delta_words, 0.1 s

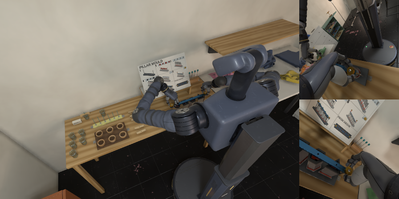R 375 945 941, 1 100 0, -34 1 94, 26, tips 14 26 124, 24 67 125, 5 68 125, -10 43 56, -22 42 51. L 94 943 829, -1 100 0, -92 0 38, 27, tips 16 -26 124, 24 -68 125, 6 -69 126, -10 -42 56, -22 -42 51. Base. Camera 1097, -6 72 69, 100 8 0

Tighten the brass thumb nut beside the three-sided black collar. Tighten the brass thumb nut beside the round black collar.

R right 2 ccw 25 close 1t500501500i500500500m501500500r500499500l501499501 L near 1 ccw 23 open 1t500500500i499501500m500500500r500500500l501501500
